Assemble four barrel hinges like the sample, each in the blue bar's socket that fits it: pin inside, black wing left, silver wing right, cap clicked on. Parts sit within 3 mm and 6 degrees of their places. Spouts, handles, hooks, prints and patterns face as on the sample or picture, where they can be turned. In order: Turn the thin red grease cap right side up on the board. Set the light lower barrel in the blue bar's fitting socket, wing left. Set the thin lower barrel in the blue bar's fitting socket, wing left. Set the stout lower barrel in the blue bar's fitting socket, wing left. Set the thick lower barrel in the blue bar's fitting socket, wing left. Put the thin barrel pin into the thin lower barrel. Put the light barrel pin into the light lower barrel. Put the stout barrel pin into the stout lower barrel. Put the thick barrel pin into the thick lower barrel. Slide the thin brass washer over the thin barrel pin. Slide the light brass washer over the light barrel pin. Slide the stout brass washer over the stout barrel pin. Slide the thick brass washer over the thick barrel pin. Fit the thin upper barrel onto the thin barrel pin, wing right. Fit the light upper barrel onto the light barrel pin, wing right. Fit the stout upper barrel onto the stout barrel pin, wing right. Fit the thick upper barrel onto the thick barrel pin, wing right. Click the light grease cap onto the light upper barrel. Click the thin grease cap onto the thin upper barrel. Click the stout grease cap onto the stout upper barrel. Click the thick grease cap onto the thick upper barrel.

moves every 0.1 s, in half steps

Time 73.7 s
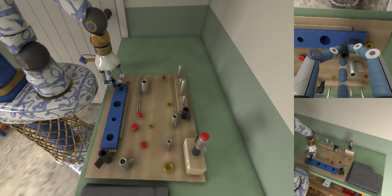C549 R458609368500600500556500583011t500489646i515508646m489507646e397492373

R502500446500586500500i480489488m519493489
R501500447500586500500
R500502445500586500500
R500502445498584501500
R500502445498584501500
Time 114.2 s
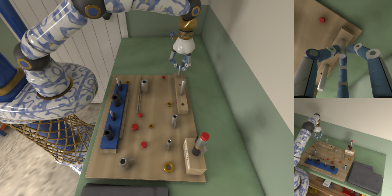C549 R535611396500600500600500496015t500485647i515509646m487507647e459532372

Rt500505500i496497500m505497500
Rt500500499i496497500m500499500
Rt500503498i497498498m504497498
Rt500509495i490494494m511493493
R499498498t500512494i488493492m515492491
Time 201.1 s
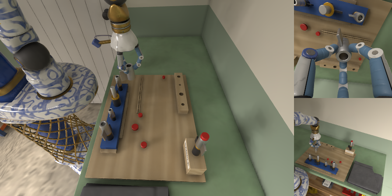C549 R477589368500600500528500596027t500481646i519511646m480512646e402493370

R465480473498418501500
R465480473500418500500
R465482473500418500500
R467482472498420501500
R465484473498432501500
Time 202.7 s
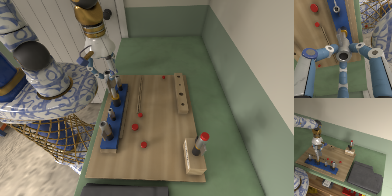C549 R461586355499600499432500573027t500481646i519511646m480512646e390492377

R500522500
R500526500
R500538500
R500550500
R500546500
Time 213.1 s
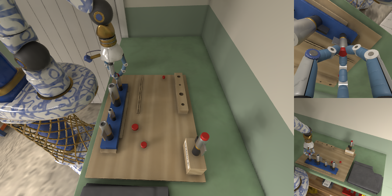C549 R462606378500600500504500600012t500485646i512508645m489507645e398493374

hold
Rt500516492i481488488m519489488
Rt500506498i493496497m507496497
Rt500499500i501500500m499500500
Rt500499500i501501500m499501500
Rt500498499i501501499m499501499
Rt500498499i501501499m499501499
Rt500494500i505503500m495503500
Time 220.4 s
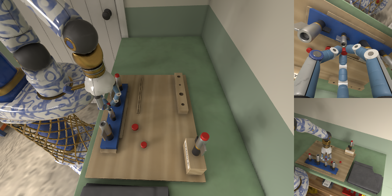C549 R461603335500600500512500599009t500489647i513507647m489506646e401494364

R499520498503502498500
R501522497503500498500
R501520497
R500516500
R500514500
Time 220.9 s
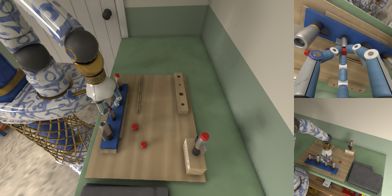C549 R461608334501600502513498599009t500489647i513507647m489506646e403494362

hold
hold
R500508500t501511494i486491492m512494493
R500516500t501517490i479487486m520489487
R500522500t501521487i474484481m524487482
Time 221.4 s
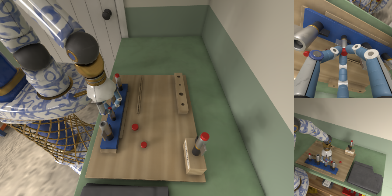C549 R461609334502600502513498599008t500490646i513507646m490506646e404495361

R500528500t501520488i474484481
R501530502t500520487i474485482m524486482
R499532503t500520488
hold
hold
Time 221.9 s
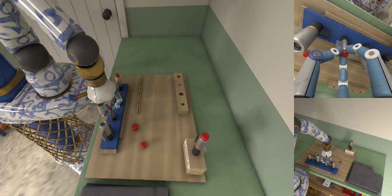C549 R461610334502600502513498599007t500492645i513507645m490506644e405495360

R499516503
R499504503
R501494502
R498486501
R500486500
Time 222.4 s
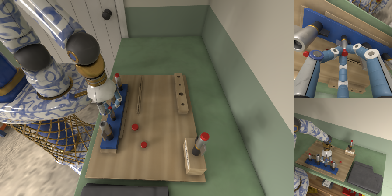C549 R461609334501600502513498599008t500491646i513508646m490506645e404495362

Rt500515492i480488488m518490489
Rt500514492i481489488m517490489
R500498500
R500500500
R500506500
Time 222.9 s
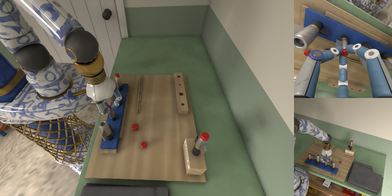C549 R461608334502600502513498599008t500491646i513508646m490506645e403494362

R499514498
hold
hold
R500502500t500515491i479488487m519489488
hold
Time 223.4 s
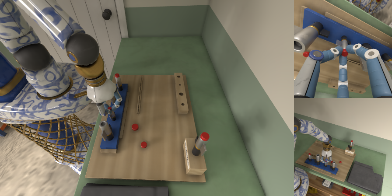C549 R460610334502600502513498599008t500491646i513508646m490506645e404495361

Rt500514492i480488488m518489489
Rt500507497i490494495m509495495
Rt500499500i500499500m501500500
Rt500499500i501500500m499500500
Rt500498500i501501500m499501500
Rt500498500i501501500m498501500
Rt500497500i502502500m497502500
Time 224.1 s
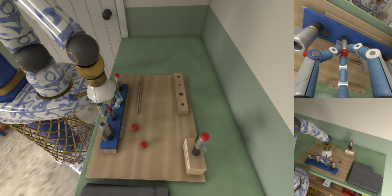C549 R460610334502600502513498599014t500488646i516509647m487507646e404495361

R500500500t500489500i508505500m491505500
Rt500487500i510506500m489506500
Rt500489500i507504500m492504500
Ri502501500m496502501
hold
hold
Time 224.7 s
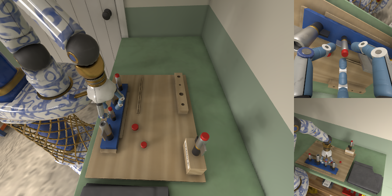C549 R460610334502600502513498599037t500474646i523514647m477513647e404495361

R500486500t500499500
R500466500
R517454486
R543452464
R566468444501504502500
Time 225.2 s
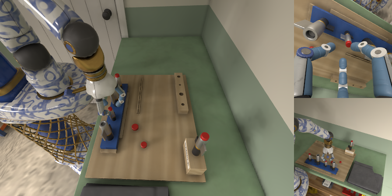C549 R465602331502600502513498599037t500473646i523514647m477513647e404495362

R578486434e555526438
R583498430498504501500
R584502428497506499500
R575524439497506499500
R561558450497506499500
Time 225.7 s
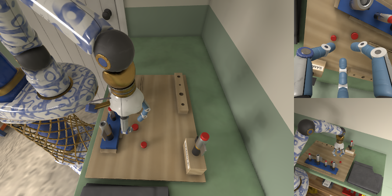C549 R485601314500600502517498598037t500473646i523513647m477513647e420504346

R542584465497504499500
R524598479497504499500
R511590491497504499500
R503570498498504497500
R498540501
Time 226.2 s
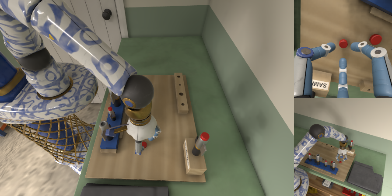C549 R492623308500600501521499598037t500473646i523513647m477513647e431514337

R498516501
hold
hold
Rm501499500
R500506500i499499499
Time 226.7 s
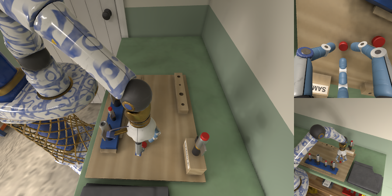C549 R492625309501600500521500598037t500473646i523513647m478513647e432515337

R501514502t500505498i492495497m508495497
R501520502t500501500i498499500m502499500
R500520500t500503499i497498499m505498498
R500516500t500510497i489494495m513493494
R500512500t500500501i501501501m500500501
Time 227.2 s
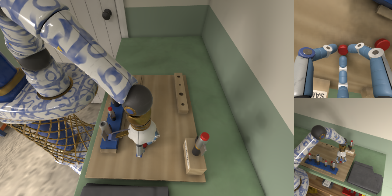C549 R492629309501600500521500598018t500481644i515508643m487507643e433517336

Rt500505498i493496497m507496497
Rt500496503i506503504m492505504
Ri505503503m492505503
Rt500497502i507504503m490506503
R500500500i503502501m496502501
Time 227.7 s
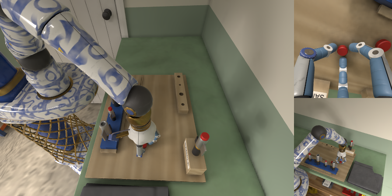C549 R492630309501600500521500598032t500477647i521512647m479513647e434517336

Rt500505500i495497500m505497500
Rt500506500i495497500m505497500
Rt500506500i494497500m505497500
Rt500506499i494497499m505497499
Rt500501499i498499499m505497499
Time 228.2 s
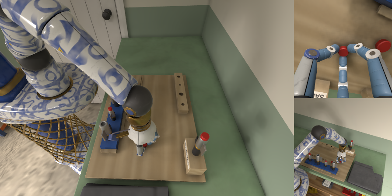C549 R492630309501600500521500598020t500483647i516510648m484509647e434517336

Rm503498500
Rt500505498i493495496m505497497
Rt500510496i488493494m509495495
Rm510495494
Rm509495495
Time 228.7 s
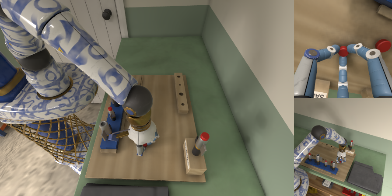C549 R492630309501600500521500598018t500484646i515509647m486508646e434517336

Ri489493495
hold
hold
R500480500
R498454501
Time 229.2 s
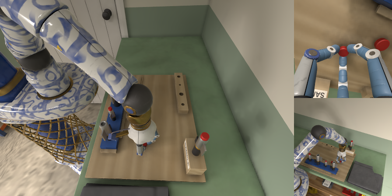C549 R492627309501600500521500598018t500484646i515509647m485508646e433516336

R489426502
R481408503
R467402508501500502500i489492494m510495495
R450408511t500510496i487491493m511494494
R431424515t500511495i486490492m512493493
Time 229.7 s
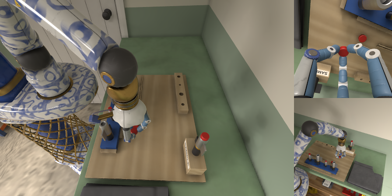C549 R483604310501600500521500598017t500484646i515509647m486508646e421505344

R416438517i485490492m513493493
R407450519
R408462517
R426480515
R450494511
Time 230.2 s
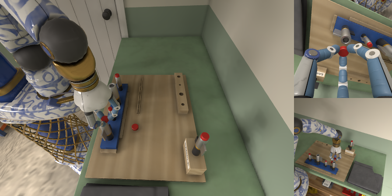C549 R462595315501600500521500598017t500484646i515509647m486508646e404495357

R474502505t500510496i487492493m510494495
Rt500509496i489493494m509495496
Rt500508496m508496496
hold
hold
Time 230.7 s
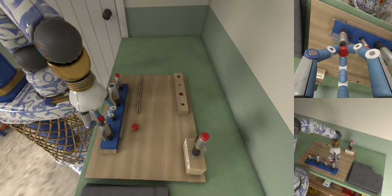C549 R460595315500600501521499598018t500484646i515509647m485508646e402495358

R499510498
R499520498498500501500
R499522498
R498520501
R500516500
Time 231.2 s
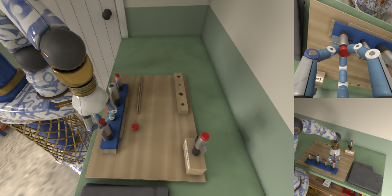C549 R460600315499600500521500598018t500484646i515509647m485508646e404495357

R500512500
R500506500
R500502500
Rt500509496i488492494m510495495
Rt500510496i487491493m511494495
R500502500t500513494i483489490m515492492
R500508500t500520490i476484484m523488486
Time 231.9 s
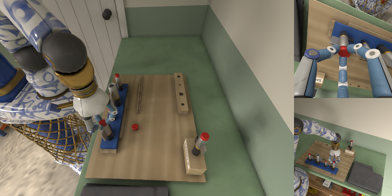C549 R460601315500600500521500598017t500484646i515509647m486508646e404496356

R500514500t500521488i474483481m525486484
R500520500i473483481
R500528500i474483482
R500532500i473484482m525486483
R500532500
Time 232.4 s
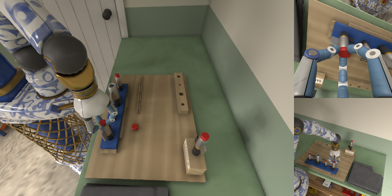C549 R460602315500600499521501598016t500485645i515509646m487508645e405496355

R500532500
hold
R500518500
R500506500
R500496500
R498486501
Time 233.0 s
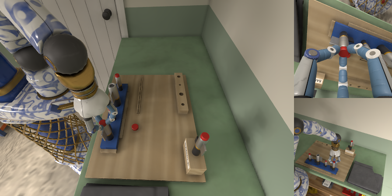C549 R460601315499600500521500598016t500485646i515509646m487508645e404496356

hold
R500492500t500519490i475485484m522487486
Rt500515493i480488488m518490490
Rt500517492i478487486m520489488
Rt500519490i475485484m523487486
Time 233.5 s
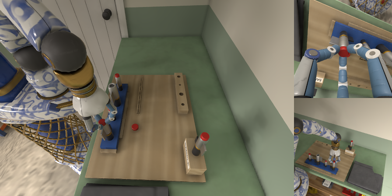C549 R460600315500600500521500598016t500485646i515509646m486508645e404496356

Rt500521488i473484482m525486483
R500502500
R500508500
R500508500
R498504501
hold
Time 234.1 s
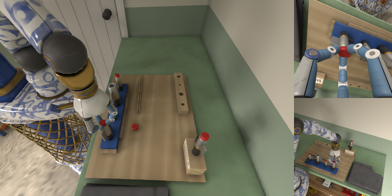C549 R460601315500600500521500598016t500485646i515509646m486507645e404496356

Rt500515492i480488488m518490489
Rt500514493i481488489m517491490
Rt500507497i491494496m509495496
Rt500501500i499500500m501500500
Rt500499500i500501500m499500500
Rt500499500i501501500m499501500
Rt500498499i501501499m499501499
Rt500497499i503501499m498501499
Rt500490499i508504499m492505500
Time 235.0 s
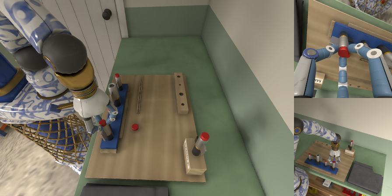C549 R460601315500600500521500598022t500481646i517511647m484509646e404496356

Rt500487500i511506500m487508500
Ri509505500m490506501
hold
hold
hold
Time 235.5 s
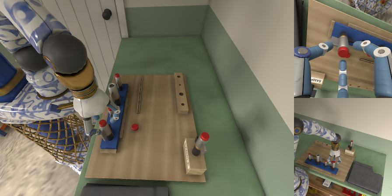C549 R459601315500600500521500598048t500468646i528516646m472516646e404496356

R502486499
R503468501
R526462514500504500500
R560468532500508500500
R582494544500510500500
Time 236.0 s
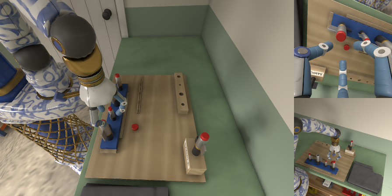C549 R468594319500600499525501597048t500468646i528516646m472516646e405495357

R586520546500514500500
R573552538502516499500
R551580526502518499500
R529598515501518497500
R516604509499518498500
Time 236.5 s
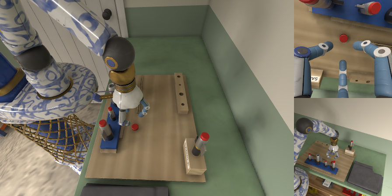C549 R482612327499600500539500592048t500468646i528516646m472516646e419502351

R508590504499516498500
R503568501499512498500
R499538498
R500514500
R498502501500502500500
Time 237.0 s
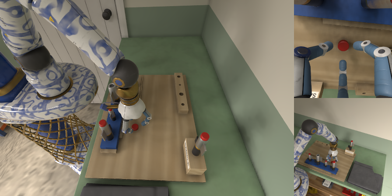C549 R483625327500600500546500589048t500468646i528516646m472516646e427507347

hold
hold
R500504500t500504500i496498500m504498500
R498510501
R498518501t500504500i496498500m504498500
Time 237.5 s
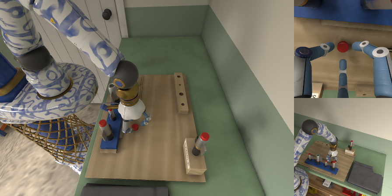C549 R482626327500600500546500589041t500472646i525515646m475514646e427507347

R500520500t500504500i496497500m504498500
R500518500t500504500m504498500
R499514498t500504500i496497500m504498500
R499508498t500504500i496498500m504498500
Rt500504500i496498500m504498500
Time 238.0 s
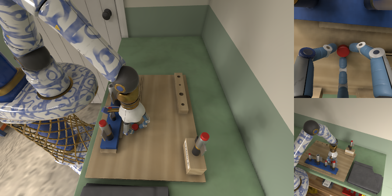C549 R482630327500600500546500589029t500478646i520512646m480511646e429509346

Rt500504500i496498500m504498500
Rt500504500i496498500m504498500
R500500500t500499500i500499500m504497500
Rt500502499i496497498m504498498
Rt500506497i491495495m508495495
Rt500510496i488494494m511494494
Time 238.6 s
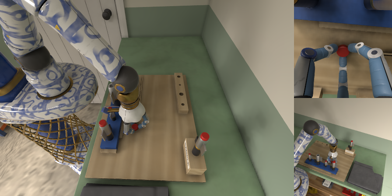C549 R482630327500600500546500589024t500479646i518510646m484509646e429509346

Rt500508497i491495496m508495496
R500486500500498500500
R499462503
R497432507500496500500
R492406513500492500500
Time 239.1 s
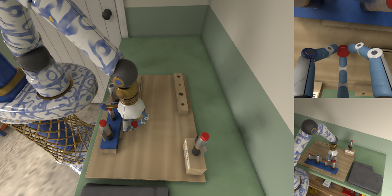C549 R482623328500600500545500589023t500480646i517510646m484509646e425506348

R482394524500486500500
R470398539501484502500t500508497i489494495m510494495
R460410555501484502500t500509496i488493494m511494494
R451424571501484502500t500510496i487493494m512493494
R444440582503482501500
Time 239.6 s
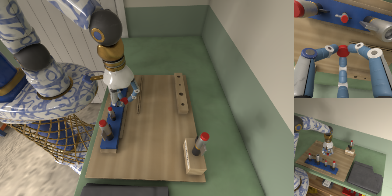C549 R474598339500600499533501595023t500481646i517510646m484509646e407495362

R441450585503482501500
R449466575501486502500
R461484557501490502500
R479498533501494502500
hold
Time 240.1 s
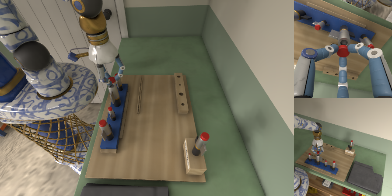C549 R462591355501600499522500598022t500481646i517510646m484509646e392492375

R497500502
hold
hold
R499506498
R495516496
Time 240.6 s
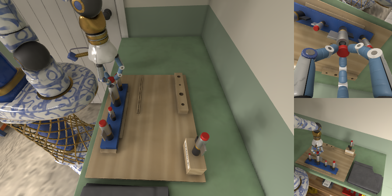C549 R462591356500600500522500598022t500481646i517510646m484509646e392492375

R495522496
R498520497
R500518500
R500516500
R500510500
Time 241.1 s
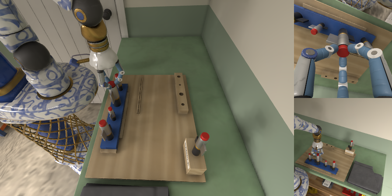C549 R461596355500600500522500598022t500481646i517510646m484509646e394492373

hold
hold
R500508500t500512494i485490492m515492492
R500514500t500519490i478486486m523488486
R500522500t500519490i476485485m524487485
